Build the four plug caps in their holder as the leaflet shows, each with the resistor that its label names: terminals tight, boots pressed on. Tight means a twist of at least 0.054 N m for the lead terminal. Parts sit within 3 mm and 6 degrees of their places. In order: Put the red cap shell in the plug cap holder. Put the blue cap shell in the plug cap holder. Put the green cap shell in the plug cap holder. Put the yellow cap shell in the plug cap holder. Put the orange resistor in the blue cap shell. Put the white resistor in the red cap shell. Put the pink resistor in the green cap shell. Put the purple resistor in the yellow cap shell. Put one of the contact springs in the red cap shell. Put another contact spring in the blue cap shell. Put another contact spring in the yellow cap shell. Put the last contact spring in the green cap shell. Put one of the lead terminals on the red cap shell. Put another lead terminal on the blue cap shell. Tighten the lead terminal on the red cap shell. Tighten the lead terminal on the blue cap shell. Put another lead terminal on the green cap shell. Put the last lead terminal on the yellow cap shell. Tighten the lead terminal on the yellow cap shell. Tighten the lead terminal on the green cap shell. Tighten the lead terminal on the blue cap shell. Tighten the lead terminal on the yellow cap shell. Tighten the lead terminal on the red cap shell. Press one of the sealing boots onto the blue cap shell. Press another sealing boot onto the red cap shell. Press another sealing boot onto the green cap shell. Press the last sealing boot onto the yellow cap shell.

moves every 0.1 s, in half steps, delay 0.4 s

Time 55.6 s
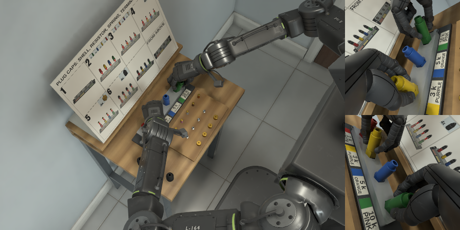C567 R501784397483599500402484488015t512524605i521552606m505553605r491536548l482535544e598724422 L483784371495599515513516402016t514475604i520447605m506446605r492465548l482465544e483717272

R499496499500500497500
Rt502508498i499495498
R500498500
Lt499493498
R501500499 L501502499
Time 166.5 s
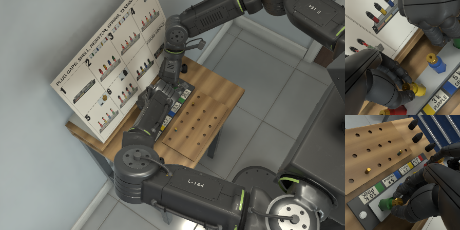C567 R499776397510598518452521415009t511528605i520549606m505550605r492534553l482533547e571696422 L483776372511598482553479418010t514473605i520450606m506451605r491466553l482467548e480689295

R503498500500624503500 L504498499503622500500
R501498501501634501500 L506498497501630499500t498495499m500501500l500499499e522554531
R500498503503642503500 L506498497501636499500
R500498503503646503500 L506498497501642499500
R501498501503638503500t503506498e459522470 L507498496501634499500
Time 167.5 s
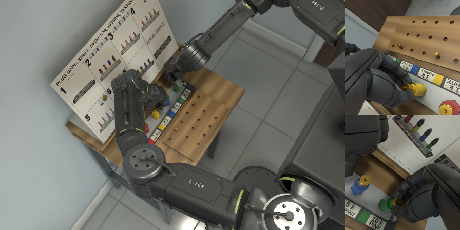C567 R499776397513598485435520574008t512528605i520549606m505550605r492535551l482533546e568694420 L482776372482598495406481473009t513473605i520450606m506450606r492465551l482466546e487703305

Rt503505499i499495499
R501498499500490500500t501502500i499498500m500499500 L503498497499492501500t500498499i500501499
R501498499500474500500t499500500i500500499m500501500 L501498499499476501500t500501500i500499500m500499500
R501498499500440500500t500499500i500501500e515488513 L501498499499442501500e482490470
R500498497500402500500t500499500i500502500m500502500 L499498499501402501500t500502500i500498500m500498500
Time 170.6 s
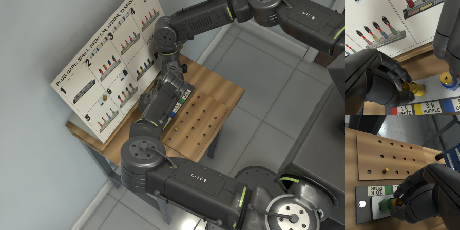C567 R499776397496598518523519404010t513527605i520550606m505550606r492534555l482532550e562702413 L482776372519598496596481480010t512472605i521449606m505450606r492466555l482467550e483693302

R499498499503582500500t501507498r500500497 L503498500500584500500r500500498
R500498500503616500500i499496499l500500498e546480539 L504498501500616500500e483478469
R500498500500636500500 L504498501501636499500t499494498r500500498l501500498
R500498500500642503500m500497499r499501498e538452536 L504498499501642499500e493478479
R500498500499638504500 L503498500503636500500
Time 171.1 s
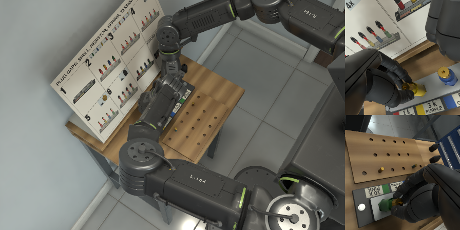C567 R499776397500598519501519402009t512528605i520549606m505550606r492534554l482533548e565700417 L482776372517598492589481459009t513472605i520450606m505450605r492466554l482467548e482691300

R501498501499632504500 L503496500503630500500
R503498500497626503500e507476507 L501496501503626500500
R503498500497626503500e511508506 L503498500504626499500
R500498500499632501500 L504498499503632497500
R501498501501640501500t503506499 L506498497503638497500m500501500r500499499
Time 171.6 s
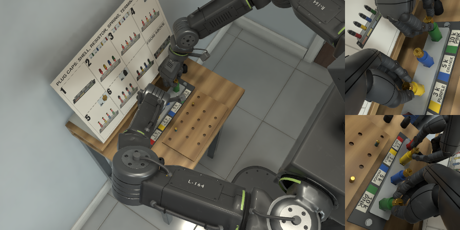C567 R499776397517598513420521444009t512528605i520549606m505550605r491535551l482533547e572690423 L482776372503598479518479404009t513472605i520449606m505451605r492466551l482467546e480688295

R501498501503644503500 L506498497501644499500e533548563
R501498501503648503500e461526471 L507498496501648499500i499505498
R501498501503624503500 L506498497501624499500
R503498500503578500500 L506498497501578499500
hold
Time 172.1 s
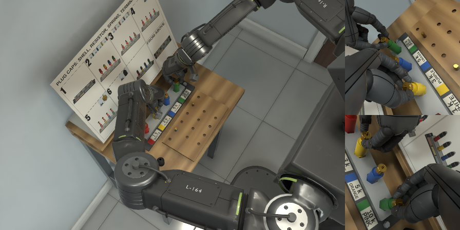C567 R499776397520598493408521532009t512527605i520549606m505550605r491535551l482533547e573694423 L482776372486598485432480429009t512472604i520449606m505451605r492466551l482467546e483700298

hold
hold
hold
R501498499500484500500t501505499i500497499m500498499e497494500 L500498497499484501500t500496499i499504499
R500498497500464500500t500502500i500499500m500499500 L500498497499464501500t500499500i500501500m500501500
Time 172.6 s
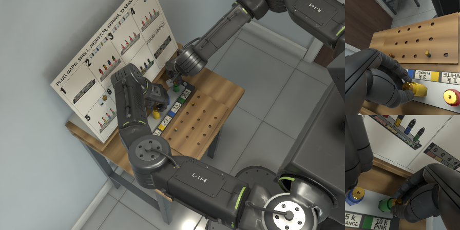C567 R499776397511598484446520582009t513528605i520549606m505550605r491535551l482533547e568696420 L482776373482598498403482485009t512472604i520449606m505451605r492465551l482467546e488703307

R500498497500424500500t500499500i500501500m500501500 L499498499500424500500t500501500i500499500m500499500
R500500497500388500500t500499500i499501500m500502500e527478522 L500498500500388500500t500501500i500499500m500498500e468484442
R501500496500362500500t500498500i499502500m500502500 L500498500501364501500t500502500i500498500m500498500
R501498496499352501500t500497500i500503500m500503500 L500498500503354500500t500502500i500497500m500497500
R501496496499358501500t500496500i500504500m500504500 L500496500504360499500t500503500i500497500m500497500e478438469
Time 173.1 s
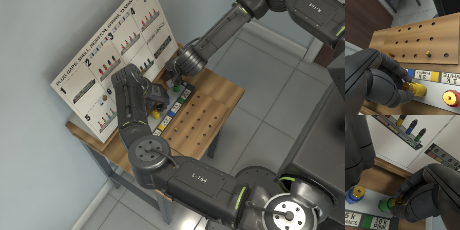C567 R499776397513598485437520575010t513527605i521550606m505550606r491535551l482533547e569695421 L482776373481598494405480474010t512472605i520449606m505451606r492465551l482467546e486702304

R499496499497368503500t500498500i500504500m500502500r500500501l500500501 L501496499503368497500t501502500m500497500r500500501l500500501
R499496499497372503500r500500502 L503498497503374497500t501501500i500500499r500500502e494454500
R499496499497372503500t500501499i500500499 L503498497501374499500i500501500l500501502e497492494
R501498496497368503500r500500502l500500501 L501498499503368500500r500500502l500501502
R503498494497360503500l500500501 L499498499503360500500l500501502
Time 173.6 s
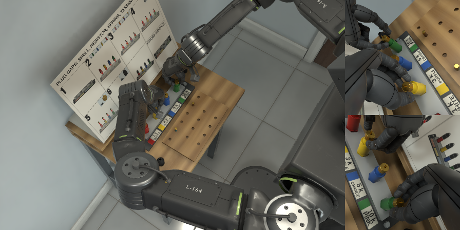C567 R500776397521598503403521490018t513523605i520554606m505554606r491535551l482533547e573690424 L482776372492598481468479408017t511475605i520445606m505447606r492465551l482467546e480692294

R503498494497352500500t500501500r500500502l500500501e452546457 L496496499503354503500r500500502
R504498496497348500500l501500501 L497498497501350501500l500500501e519524546
R504498496497360500500e429514441 L499498496500362503500
R504496496497404500500r500499501l501500501 L501498496500406503500r500501501l500499501
L503498497500450503500
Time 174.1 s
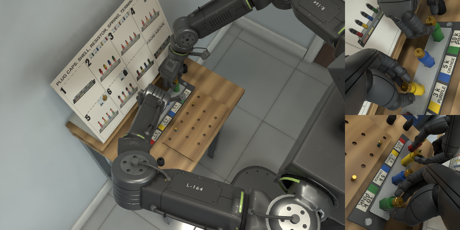C567 R499776397510598518452520414018t513524604i520554605m505554606r491534554l482533548e570699420 L482776372512598483556480420017t512476605i520446606m505445606r492465553l482468549e480693295

L503498497499482501500
hold
hold
R501500499503504500500t500501500m500498500 L501500499500504500500t500498500i500503500m500502500
R501500499501508501500t500505500i500496500m500494500 L501500499500508500500t500494500i500507500m500506500
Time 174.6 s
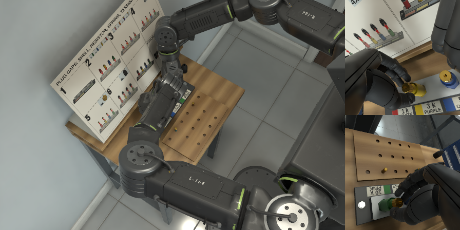C567 R499776397496598518523518404017t513525605i520554605m505554606r491534556l482533550e561701413 L482776372518598496596481478017t512476605i520446606m505445606r492466555l482467550e483695301

R501500499500512500500t500505500 L501500499500514500500
R501498499500516500500t500505500i500495500m500494500 L501498499500518500500t500494499i499507499m500506499
R501498499500528500500t500500499i500495500m500499499 L501498499500526500500t501497499i499504499m500502499e496492493
R501500499500542500500t500502499i500498500m500498499 L503498500500542500500t501493498m500502499r500500499l501500499
R500500500501576501500t500508498m500496498r500500499e531490529 L503498500500576500500r500500498l500500498e489482477
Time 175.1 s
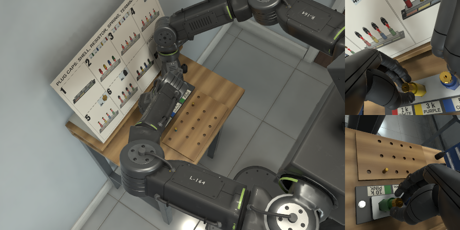C567 R499776397496598519521519404012t513527605i520552605m505551606r491534556l482533550e561701414 L482776372518598495595481477011t512473605i521450606m505449606r492466555l482467550e483695301

R500500500501610501500r500500498l500500498 L504498501500608500500m500502499r500500497
R500498500501634501500i499499499r500500497 L504498499501632499500t500494498i499504498l500500498e486476472
R500498500499642501500t502506499l500500498 L504498499501640499500
R500498500499638501500e518442521 L503498500503636500500r500499498l501500498
R500498500497630503500r500501498l500500499 L501498501503628500500
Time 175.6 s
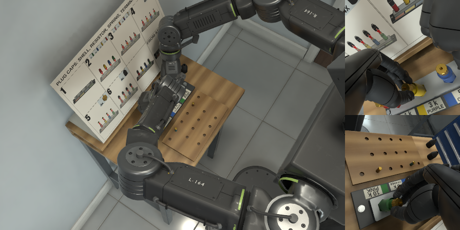C567 R499776397502598520490520403009t512528605i520550606m505549606r491534555l482533550e567699418 L482776372516598489583481447009t513472605i521451606m505450606r492466554l482467549e481693297

R503498500499622501500e503460506 L501496501504622499500
R503498500499620501500e508494506 L503496500504620499500
R503498500500624503500 L504496499504624499500
R501498501500634503500 L504498499501632499500
R501498501501642504500 L506498497501640499500e532550553
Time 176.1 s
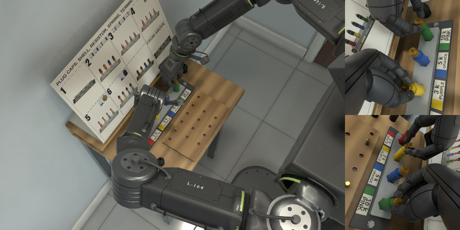C567 R499776397518598510413521455009t513528605i520551605m505550606r492534552l482533547e571688423 L482776372500598479503479402009t513472605i521451606m505450606r492466551l482467546e480691294

R501498501503646503500 L506498497501644499500t498495499
R501498501503638503500e454520467 L507498496501636499500
R503498500503596500500 L506498497501596499500
R503498500503552500500
R503498497
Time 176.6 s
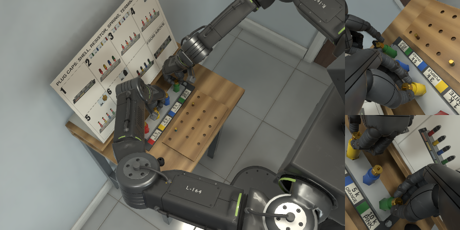C567 R499776397518598491412520543009t513528605i520551605m505549606r492534551l482533547e571693422 L482776372484598487423480439009t513472604i521451606m505450605r492466551l482467546e484702300

hold
hold
R501498499500498500500m500497499 L501498496499498501500i499503500
R501500499500484500500t500503499i500499499m500498499 L500498497500484500500t500498500i500501500m500501500
R501500499500464500500t500499500i500501500m500501500 L501498499500464500500t500501500i500500499m500499500e490494484
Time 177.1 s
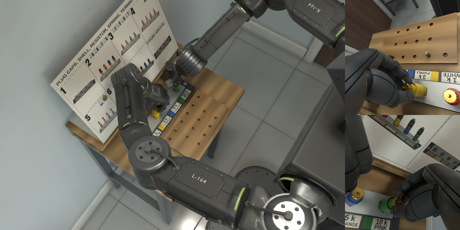C567 R499776397510598484446519582009t513528605i520551605m505549606r492534551l482533547e566694419 L482776373482598498403481486009t512472605i520452605m505450606r492466551l482467546e488704307

R500500497499424499500 L500500500500426500500i500499499
R501498496499388499500t500498500i500502500m500502500e525476520 L500498500499390501500t500502500i500498500m500498500
R501498496500362500500t500498500i500502500m500503500 L499498499500362500500t500502500i500497500m500498500
R501496496499352501500t500497500i500504500m500504500 L499496499501354501500t500503500i500496500m500496500e468454442
R500496497499358501500t500497500i500502500m500504500r500500501l500500501 L501498499503358500500i500496500m500497500r500500501l500500501
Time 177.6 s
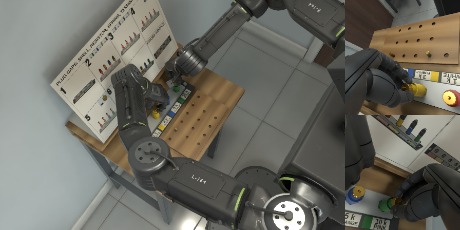C567 R499776397513598486437519575011t513527605i520552605m505550606r492534551l482533547e568693420 L482776373482598495405481474010t512473605i521451605m505449606r492466551l482467546e486703304

R499496499497368503500m500502500r500500502 L501496499504368499500t501501500r500500502
R497496497499374504500t500500499i500499500e507540502 L501498499504374499500l500500501
R499496496497374503500r500500502l500500501 L501498499503376497500t501499500r500500502l500500501
R501498496497372503500l500500501 L501498499501374499500i499500500l500500501
R504498496496364501500r500500502l500500501 L501498499503364500500m500501500r499500502l500500501
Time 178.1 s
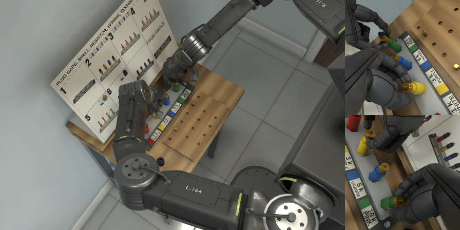C567 R500776397521598502403521490018t513524605i520555605m505555606r492534552l482533547e571688423 L482776372492598480468479408018t511477605i521446605m505445606r492466551l482467547e480694294

R504498496497354500500l501500501 L499496499501356501500l500500501
R504498496497348500500m500499499e436528445 L499496499503350503500l500500501e518530538
R504498496497358500500l501500501 L499498496500358503500l500500501
R503496494499400501500 L501500496500400503500r500501501l500500501
hold
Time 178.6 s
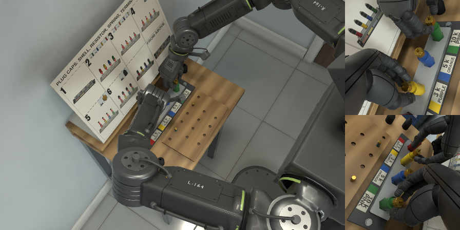C567 R499776397511598517451520415018t513524604i520554605m505555606r492534555l481533549e570700420 L482776372511598483555480419018t512476605i520445605m505446606r492466554l482467548e480690296

L503498497
hold
hold
Lt500498500i500501500m500502500
R500500500500504500500t500504500i500495500m500496500 L501500499500504500500t500493500i500505500m500506500
